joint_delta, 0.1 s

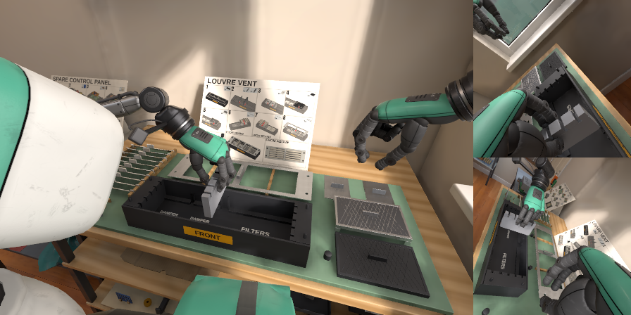R joints 113 92 -68 95 129 -89 -43, 427 -400 264, 11 16 -98, 53 82 19, 14, tips 15 33 124, 24 61 125, 6 61 125, -10 41 66, -21 39 60. L joints 108 23 -83 93 114 -62 -33, 465 -101 150, 5 -8 -100, 15 99 -7, 11, tips 15 -33 124, 23 -59 125, 6 -58 125, -10 -43 56, -22 -41 51. Torso joints 176. Base. Camera 24 -216 499, 84 12 -52, 14 -99 -1

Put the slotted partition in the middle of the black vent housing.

R500500500500500500500501t500500500i500500500m500500500r500500500l500500500 L498501500501498501496489t502479492i499510497m500511495r500501500l501500500
